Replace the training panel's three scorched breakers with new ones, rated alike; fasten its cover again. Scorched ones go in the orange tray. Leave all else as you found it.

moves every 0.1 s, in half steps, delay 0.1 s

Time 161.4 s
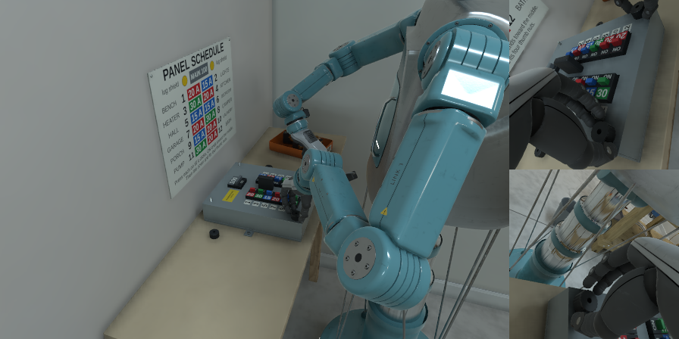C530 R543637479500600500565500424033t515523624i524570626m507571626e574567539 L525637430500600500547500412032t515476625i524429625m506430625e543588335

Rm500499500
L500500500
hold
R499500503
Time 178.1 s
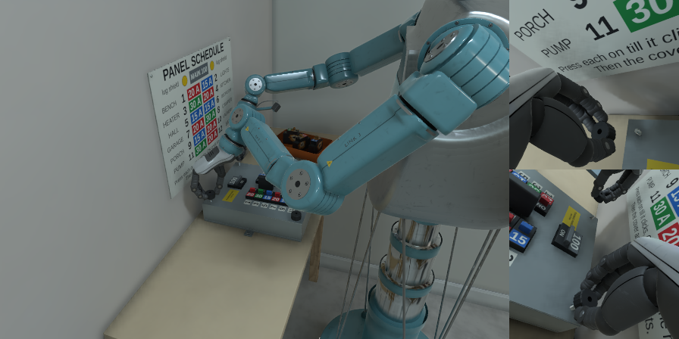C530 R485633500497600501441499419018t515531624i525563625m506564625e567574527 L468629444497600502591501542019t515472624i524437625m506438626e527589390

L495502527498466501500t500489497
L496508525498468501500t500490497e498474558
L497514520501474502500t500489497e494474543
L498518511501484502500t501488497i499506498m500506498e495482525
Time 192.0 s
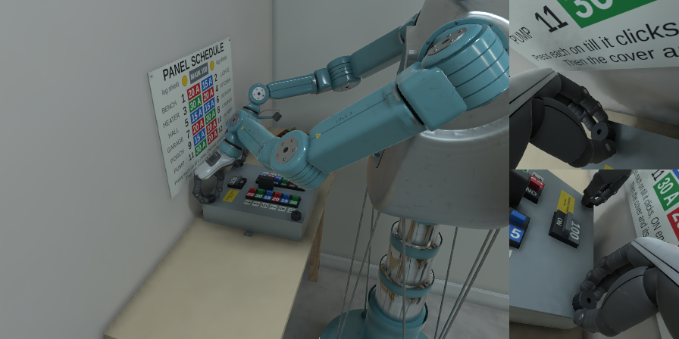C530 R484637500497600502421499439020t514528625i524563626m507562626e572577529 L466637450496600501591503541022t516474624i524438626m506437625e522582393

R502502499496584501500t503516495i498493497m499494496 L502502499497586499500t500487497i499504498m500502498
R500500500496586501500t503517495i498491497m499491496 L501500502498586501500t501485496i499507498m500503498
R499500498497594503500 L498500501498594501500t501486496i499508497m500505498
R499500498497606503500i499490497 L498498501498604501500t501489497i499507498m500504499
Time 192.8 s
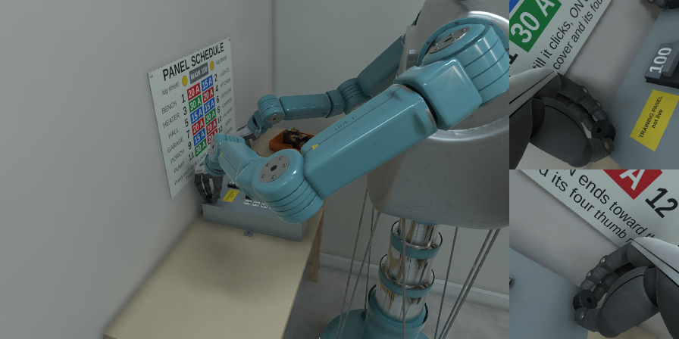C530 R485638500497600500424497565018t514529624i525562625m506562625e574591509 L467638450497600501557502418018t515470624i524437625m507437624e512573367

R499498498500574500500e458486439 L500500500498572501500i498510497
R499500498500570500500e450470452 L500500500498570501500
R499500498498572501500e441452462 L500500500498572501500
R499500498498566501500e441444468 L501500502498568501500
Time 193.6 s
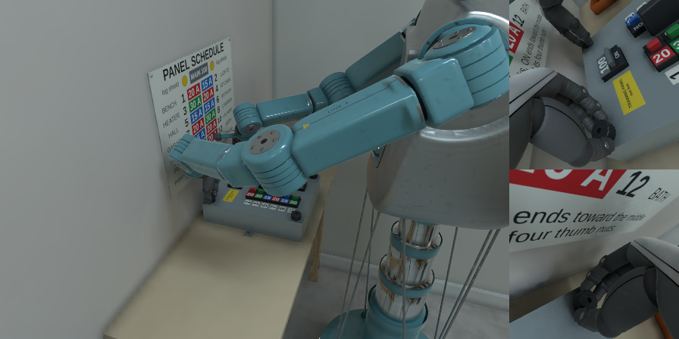C530 R485638500496600502486498599018t514529624i524562625m506562625e560581496 L467638450497600502490501401018t515470624i524437625m506438624e510569377

hold
hold
Lm500503499
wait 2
Rt503512497i498494498m500495498 Lt501492498i499505498m500502499
R500498500500496500500t501503499i500498499m500498499e497498510 L501498502500498500500t500498500i500501500m500501500
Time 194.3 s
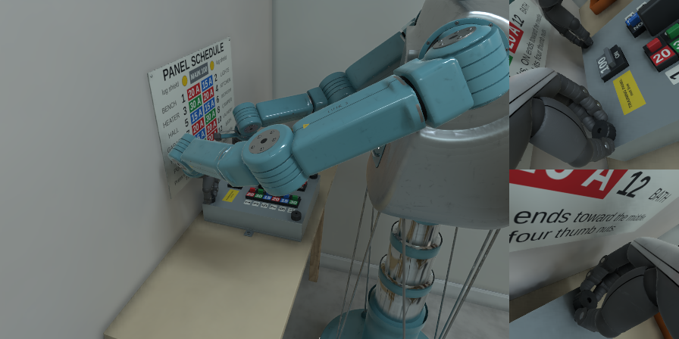C530 R485638500497600501486498599018t514529624i524562625m506562625e560581496 L466637450497600502490501401018t515471624i524437625m507438625e510569377

R500498500500492500500t500499500i500501500m500501500e501498519 L501498502500492500500t500501500i500499500m500499500
R500496500500486500500t500499500i500501500m500501500e506502523 L503496501500484500500t500501500i500498500m500498500
R504484499500476500500t500498500i500502500m500502500 L506484498500474500500t500501500i500498500m500497500
R509472497502464499500t500498500i500502500m500502500 L509472495500464500500t501501499i500497500m500497500
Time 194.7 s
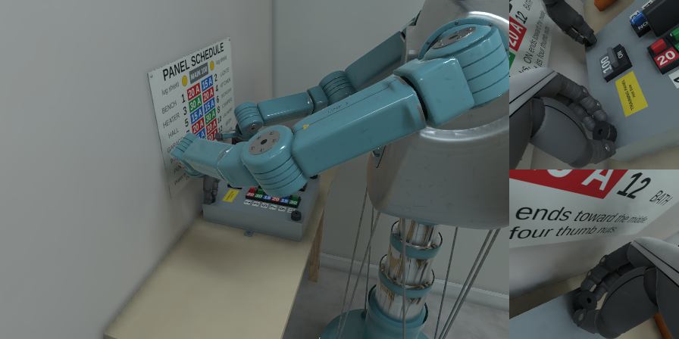C530 R485637500497600501478498598022t514527624i524564625m506564625e561581501 L467637451497600501498501400023t514474625i524436625m507436625e509568373

R509478497502450499500t500496500i500503500m500504500 L507478497502450499500t501503499i500496500m500496500
R506492500501438497500t500498500i500504500m500505500 L504492499502438499500t500502500i500496500
R503500501501430497500t501499500 L502500499504430499500m500497500e510512475
R500502500502426499500 L501500502504426499500
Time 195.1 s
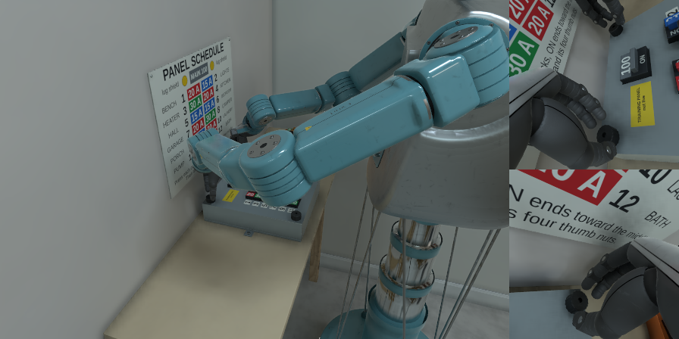C530 R486633499497600501442497581029t514525624i525568625m506568625e569584514 L468633450496600500536502407029t515476624i524431625m507432625e510567365

R500502500502424499500i499501500 L501500502504422499500
R500500500502416499500 L498498501504414499500
R501500502502408499500 L497500499504406499500
R499500503501404497500 L498500501503402501500
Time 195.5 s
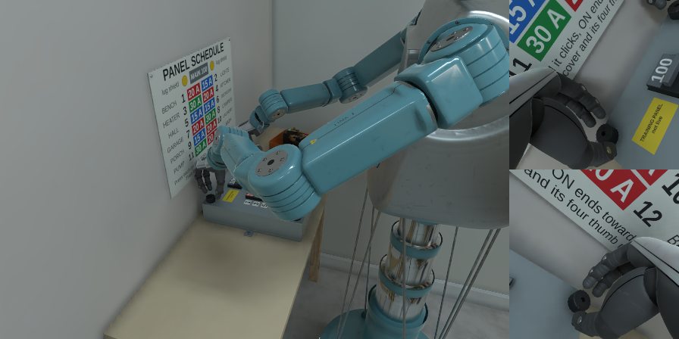C530 R486633499497600502406496534030t515524624i524570625m506569625e576582527 L468633450498600501582503443030t515476624i524431625m507431625e514576368

R499500503501404497500 L498500501503402501500e518532572
R498498501502408499500 L498500501502406499500
R499498503502416499500 L499502498502414499500
R497498503501422497500 L502502499502420499500
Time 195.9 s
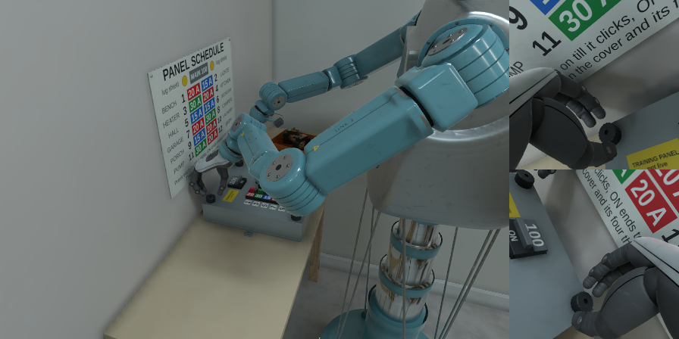C530 R486634499497600502406498467030t515524624i524570625m506569625e575573536 L468633450497600502600503509030t515476624i524431625m507431625e518581384

R497498503501428497500 L500500500500426500500
R496502500500434500500 L498504501499434498500
R492518501500446500500 L493520503501448497500
R490528502500460500500 L493528503500462500500
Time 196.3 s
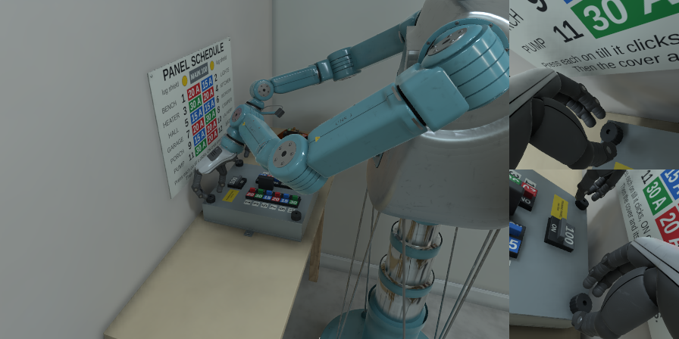C530 R486634500497600501434499425030t515524624i524570625m506569625e568570531 L468634450497600502582502557030t515476624i524431625m507431625e522580400

R494518500500478500500 L496520501500480500500
hold
R500500500
hold
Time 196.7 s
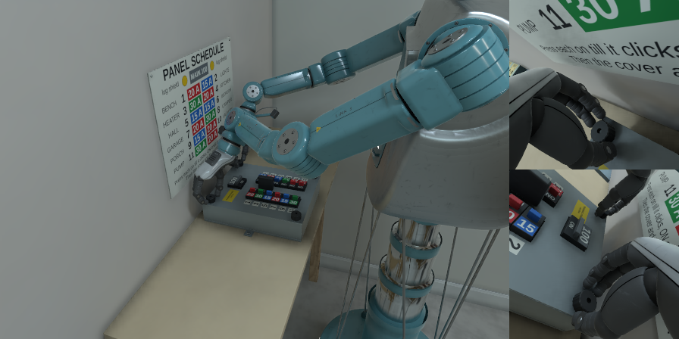C530 R485637500497600501445499417030t515524624i524570625m506569625e565571527 L467637451497600501574501567030t515476624i524431625m507431625e523579404

hold
hold
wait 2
L499502498
hold
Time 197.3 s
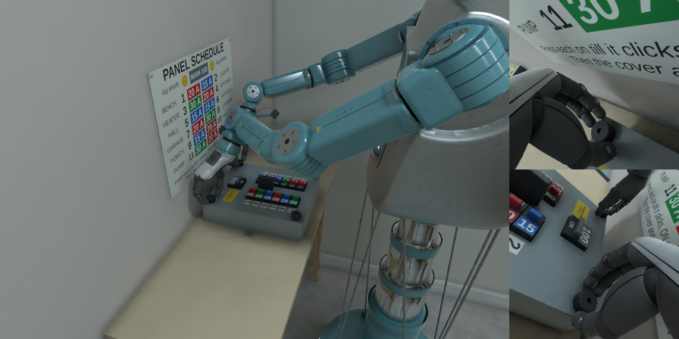C530 R485637500497600501444499417030t515524624i524570625m506569625e565571527 L467637451497600501574501567030t515476624i524431625m507431625e523579404

hold
hold
R500500500500502500500t500503500i500496500m500497500 Lt500496500i500504500m500503500
R500500500501504502500i500495500m500496500 L500500500500504500500t500495500i500505500m500504500
R500500500501508502500t500503500i500495500m500496500 L500500500498510501500t500495500i500505500
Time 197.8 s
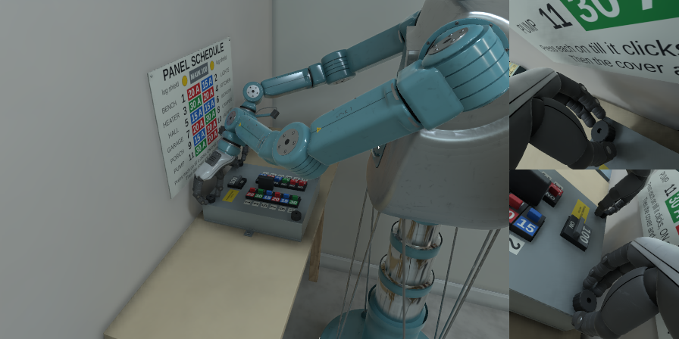C530 R485637500497600501444499417027t515526624i524568625m506568625e565571527 L467637450497600501574501567027t515474624i524433625m507432625e523579403

R500500500500516500500t500503500i500495500m500496500 L500500500498518501500t500496500i500505500m500504501e492502478
R500500500500540500500i500495500m500496500 L498500501499538503500t500501500i500505500m500504501
R501502502498562501500t500498501i500499500m500496501 L498500501498558501500i499500500m500505500
R502502499496572501500t500499500i500498499m500501500 L500500500498570501500t500494498i499502499m500501499
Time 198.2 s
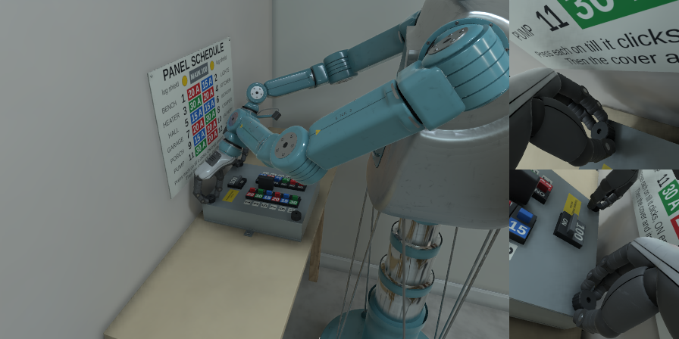C530 R484637500497600502427499431021t515527624i524563626m506563625e570572532 L466637451496600501587503550021t515473625i524437626m506437626e521581395

R502502499496574501500t501506499i499496499m500498499 L502500499500572500500t501485496i499505498m500503498
R500500500496574501500t502514497i499492498m500494497 L501500502498572501500t501483496i499508498m500504498
R501500502496582501500t502518495i498490497m500491496 L500500500498576501500t500487497i499507498e480484429
R499500503496592501500 L498500501497586499500t500487497m500505498
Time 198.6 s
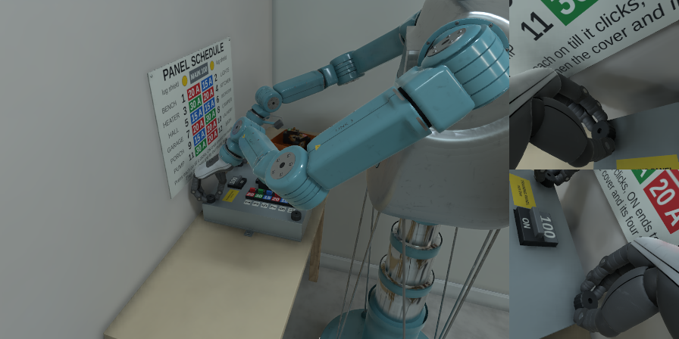C530 R485638500497600501402497478018t515530624i524562625m507564625e575576533 L467637450496600501600504498018t515470624i524437625m506437625e518581379

R499500503496600501500t501513496i498492497 L498500501497594499500t501485496i499508498m500506498
R499500503498602501500t501515495i499491497m499491496 L500500500498596501500t501483495i498509497m499507497
R499498503499594503500 L501500502498590501500t501482494
R501498502499582503500m499491497 L501500502498578501500m500507497e472454483
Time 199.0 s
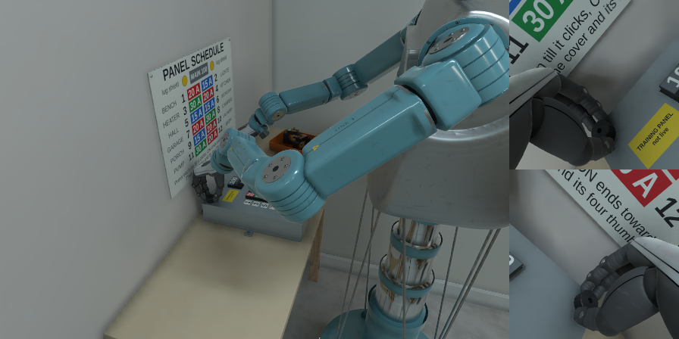C530 R485638500497600501412497547017t515530624i524561625m506563625e573585519 L467637450497600501577503436017t517470624i524437625m506437625e513574367

R501500502498556501500t501512497i498493498m500493498 L499500503498552501500
R501500502500524500500t501510497i498494498m500494498 L499500503500524500500t497484495i499510497
hold
Rt501512497i499493498m499493497
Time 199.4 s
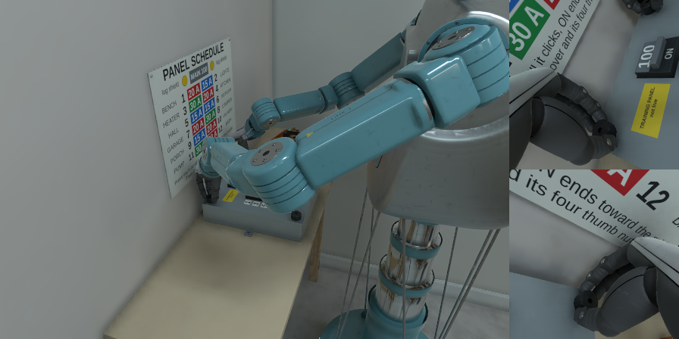C530 R484638500496600501432497574018t515529624i524561625m507563625e570585513 L466637450497600501553503415017t520470624i524437625m506438625e510569367

R503500501500500500500t501515496i499492498m499492497 Lt494483494
R503500501500510500500t501516495i499491497
R503500501500524500500i498491497
R501500502500542500500 Lt493483494i499509497
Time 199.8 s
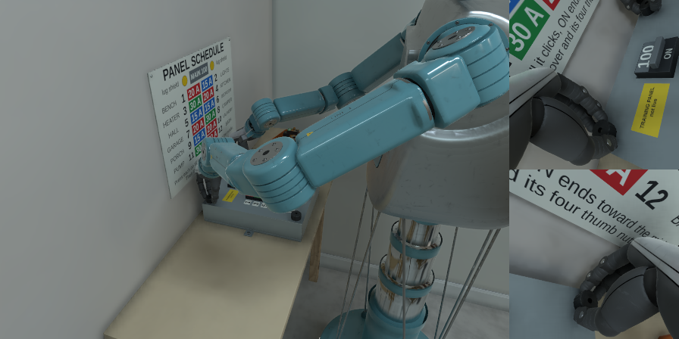C530 R485638500496600501436497577017t515530624i524561625m506563625e569585511 L466637450497600501553503415017t519470624i524437625m506438625e510569367

R501500502498560501500
R503500501498566501500
R503500501497560499500e457466454
R503500501497540499500 Lt492483495m500505498
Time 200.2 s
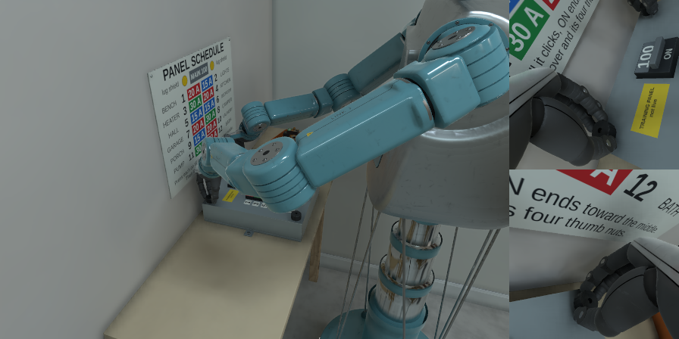C530 R484638500496600502473498596017t515530624i524561625m506563625e561581499 L466638450497600501553503415017t518470624i524438625m506438625e510569367

R503498501500518500500
hold
hold
Rt500511497i499494498m500494498 L503498501t495488496i499505498m500504498
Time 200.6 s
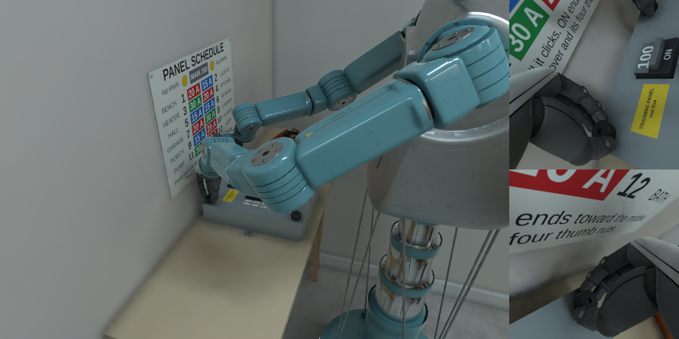C530 R484638500496600502486498599017t516530624i524561625m506563625e559579497 L467638450497600501553503415017t517470624i524438625m506438625e510569366

R503500501500496500500t500503499i500498499m500498499e499494513 L504498500t498496499i500501500m500501500
R501500502500490500500t500499500i500501500m500501500e502496523 L506496500t500501500i500499500m500499500
R503496501499484498500t500499500i500501500m500502500e506502528 L508494499t500502500i500499500
R506482498499474498500t500499500i500502500m500502500 L514482497t500502500i500499500m500499499
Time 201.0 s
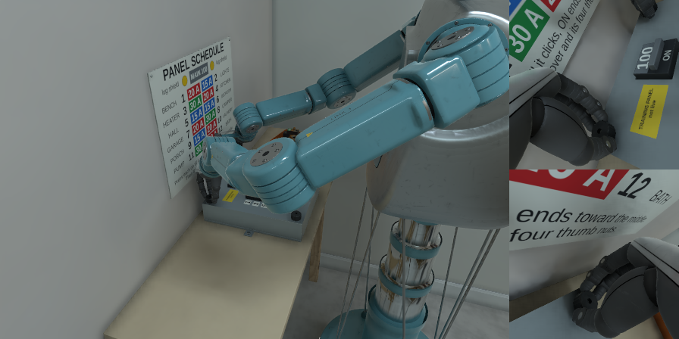C530 R485637500497600502480497598021t516527624i524563626m506564625e559579501 L467637450497600501553503415021t517471624i525436625m505435626e510569366

R509470497500462500500t499498500i500503500m500503500 L517468487t500503500i500498500m500499499
R509478497502438499500t499496500i499506500m500504500 L518460463t500505500i500495500m500499499
R506492498501414497500t499497500m500504500 L515464437499500498500t499504500m501497500
R501500497501404497500t499499500 L505480421499500496500t498502500i499497500
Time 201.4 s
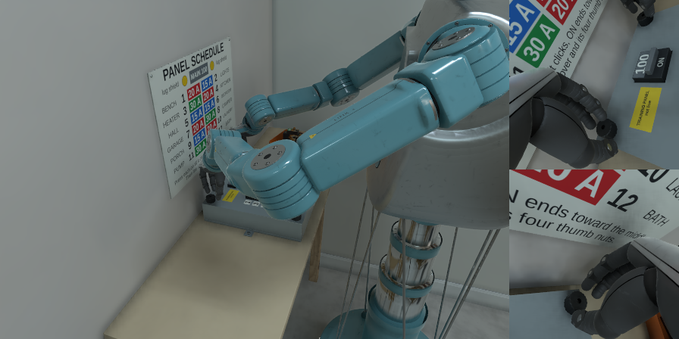C530 R486633500497600502441497580029t516524624i524568626m506568625e567582515 L471630443497600501553503415029t517476624i525432625m506432625e511566356

R500500500502402499500i500501500 L497494418498500494500
R500502500502402499500 L496500433i500499500
R500500500502402499500 L498500454i500499500
R498500501502402499500e513456559 L498500477499500498500
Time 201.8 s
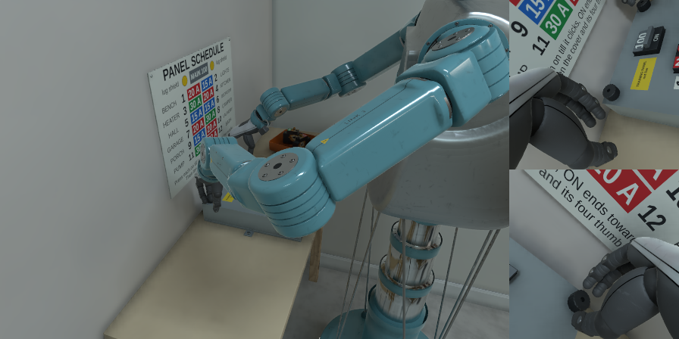C530 R487633499497600502402497521030t515524624i524569626m506570625e575579530 L471629429499600501553501415031t515476624i524430625m506430625e514563345

R498500501501404497500
R497500503501412497500
R496498501500422500500 L500502500
R496496501500428500500
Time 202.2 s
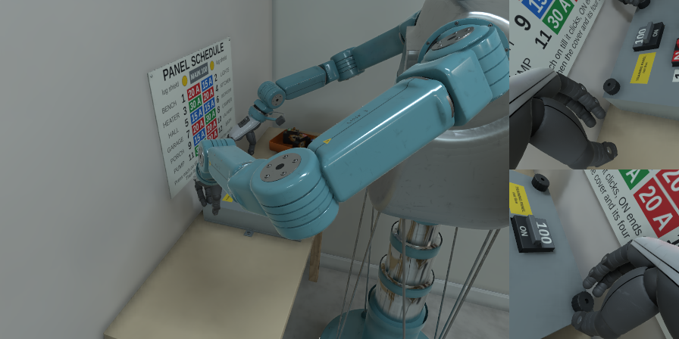C530 R487634499497600502409498458030t515524624i524569626m506570625e573569537 L470629428500600500553500415031t515476624i524430625m506430625e514563344

R496496501502430499500
R494504502502436499500
R490520502500448500500
R492528501500462500500
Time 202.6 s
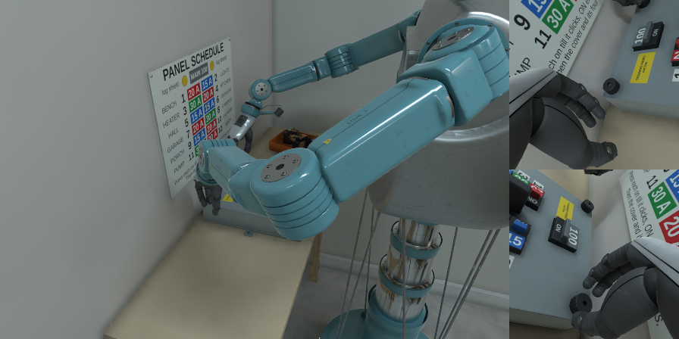C530 R485635500497600501437499422030t515524624i524569626m506570625e567568532 L470629428500600500553500415031t515476624i524430625m506430625e514563344

R496518500500480500500
hold
hold
hold
Rt500504500i500495500m500496500
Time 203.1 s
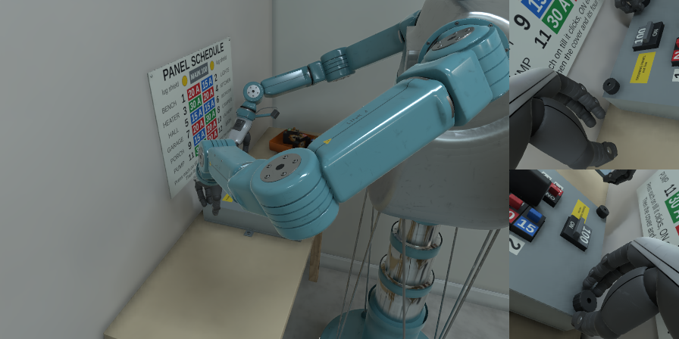C530 R485637500497600501444499417030t515524624i524569626m506570625e565569528 L470629428500600500553500415031t515476624i524430625m506430625e514563344

R500500500500504500500i500494500m500495500
R500500500500508500500t500504500i500494500m500495500
R501502502500518500500t500499500i500494500m500495500
R501502502500540500500i500496500m500495500
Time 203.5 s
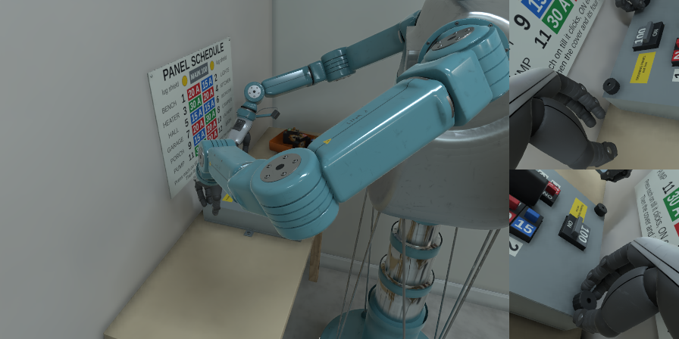C530 R485637500497600501439499421022t515527624i524563626m506564625e566569530 L470629428500600500553500415031t515476624i524430625m506430625e514563344

R501502502500562500500t500501500i500498499m500499500
R503502501498572501500t501508498i499496498m500497498e538516527
R503502503497574503500t501515496i499493497m500494497
R501500502497576503500t502518495i498491497m500491496
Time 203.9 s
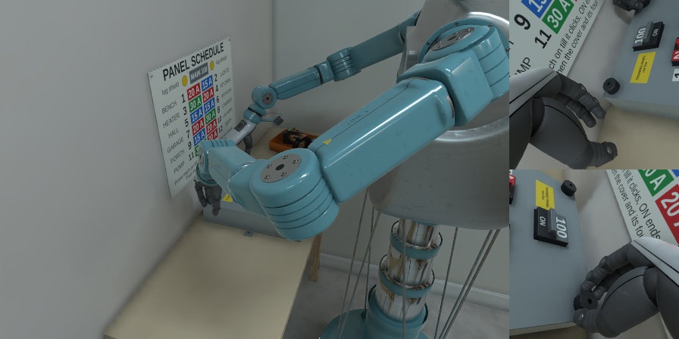C530 R485638500497600502409498459019t515529624i524562625m506564625e573572535 L470629428500600500553500415031t515476624i524430625m506430625e514563344

R501500502498582501500t502516496
R499500503498592501500i498490497
R499500503497598503500m499490496
R501498502497598503500
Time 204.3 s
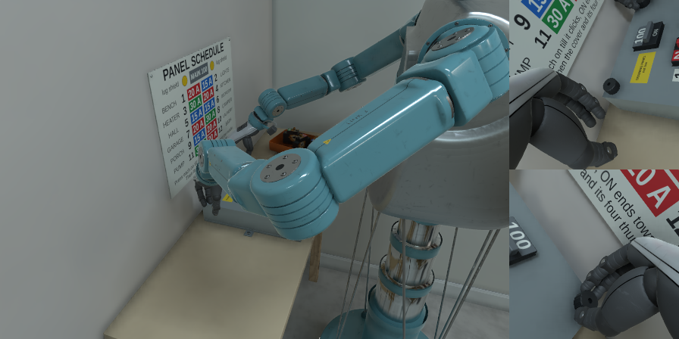C530 R485638500497600501402497522018t515530624i524561625m506564625e574580528 L470629428500600500553500415031t515476624i524430625m506430625e514563344

R501500502499588503500
R501500502501576502500
R501500504501548502500
R501500504500520500500
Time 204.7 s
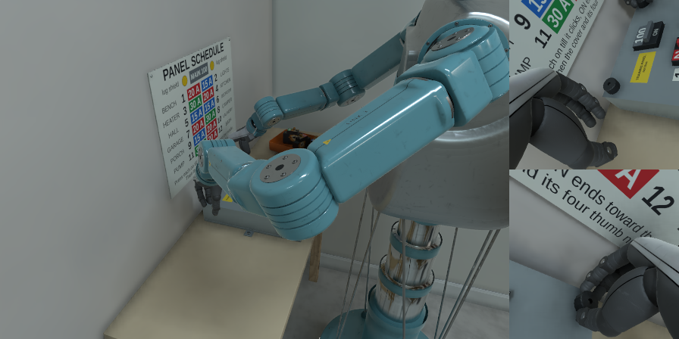C530 R484638500496600501427496568017t512530624i524561625m506564625e570585516 L470629428500600500553500415031t515476624i524430625m506430625e514563344

Rt506515495
hold
Rt506513496i498493497m500492497 L502498499t500502500i500498500m500498500
R503498503t502506499i499497499m500497499 L511492496500498500500t500507500i500493500m500493500
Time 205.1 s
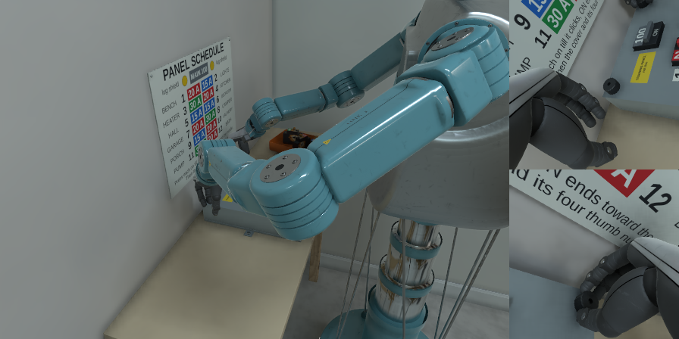C530 R484638500496600501428497569017t512530623i524560625m506564625e570585515 L470629428500600500553500415032t515476624i524430625m506430625e514563344

R505498502t499500500i500501500m500501500 L522484492500494500500t500513500i500488500m500487500
R507496502t500499500i500501500m500501500 L530474489500486500500t500512500i500488500m500488500
R509496501t500498500i500501500m500501500 L529466487500476500500e509488478
R513484501t500497500i499501499m500501499 L526462488500468500500
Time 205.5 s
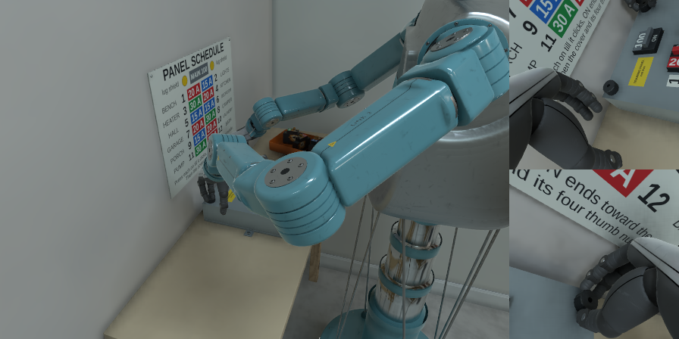C530 R485637499496600501428497570022t512529624i525564626m506567626e570585516 L476624426500600500562500421057t515489624i524417625m506417625e516561339

R517468500t500495500i499503499m500503499 L524462489500464500500
R528450500500494500500t502490501i499509499m500509499 L522464490500466500500t500501500
R539440502499488498500t503486501i499516500m500514500 L518464491500468500500
R551446515499480498500t503485500i499516500m500514500e536490563 L514472493499474498500
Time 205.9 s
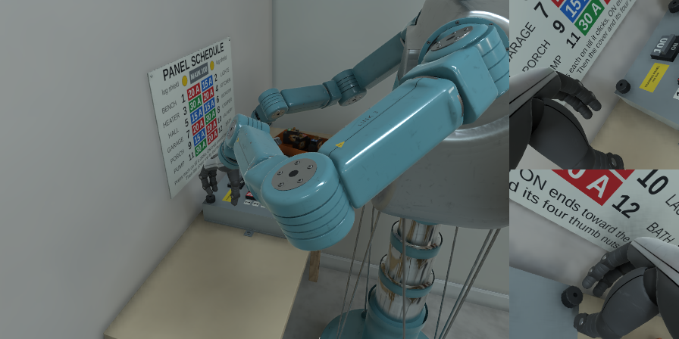C530 R491628500497600502426496567041t513519624i525575625m506576625e574584521 L480616424499600501579501439060t515491624i524416625m506416625e517561337

R562456530499472496500i499509500e553484579 L509482495499482498500
R569460536499466496500t501495500 L504490499
R567462537499464496500
R559466533500468496500 L502500499
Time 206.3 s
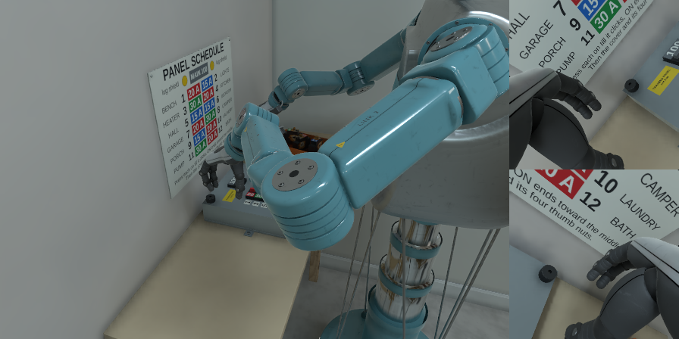C530 R505619507498600501413498549060t515509624i524584625m506584625e586580538 L481613423500600500584500446060t515491624i524416625m506416625e517561337

R551472528500474496500
R538480522499480496500
R525486514499488498500
R514492508499494498500
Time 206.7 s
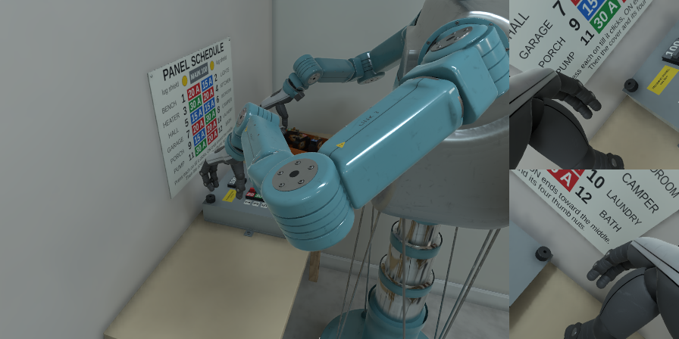C530 R513614512500600500406499535060t515509624i524584625m506585625e595576546 L481613423500600500584500445060t515491624i524416625m506416625e517561337

hold
hold
hold
hold
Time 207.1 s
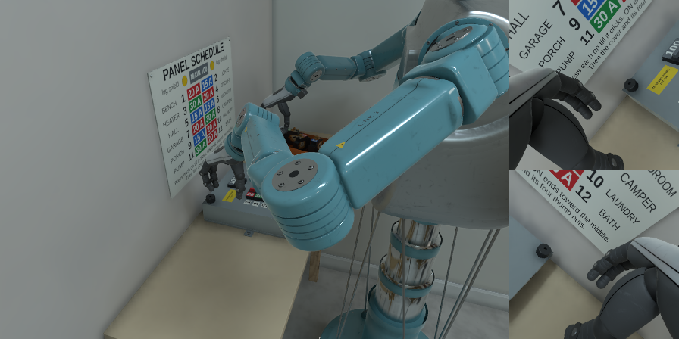C530 R514613512500600500406500534060t515509624i524584625m506585625e596575547 L481613423500600500584500445060t515491624i524416625m506416625e517561337

hold
hold
hold
hold
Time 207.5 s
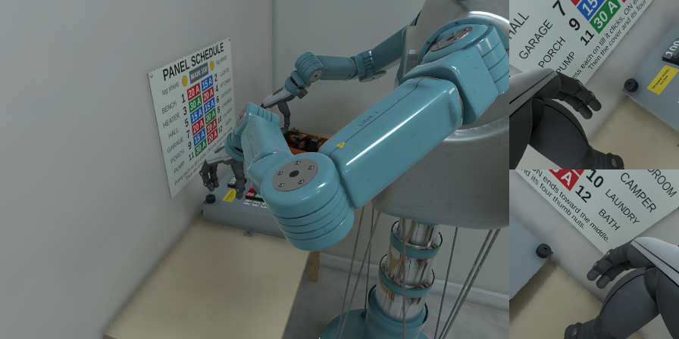C530 R514613512500600500406500534060t515509624i524584625m506585625e596575547 L481613423500600500584500445060t515491624i524416625m506416625e517561337

hold
hold
hold
hold
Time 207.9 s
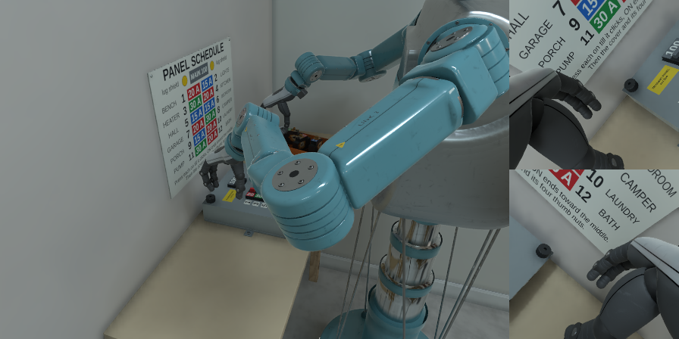C530 R514613512500600500406500534060t515509624i524584625m506585625e596575547 L481613423500600500584500445060t515491624i524416625m506416625e517561337

done
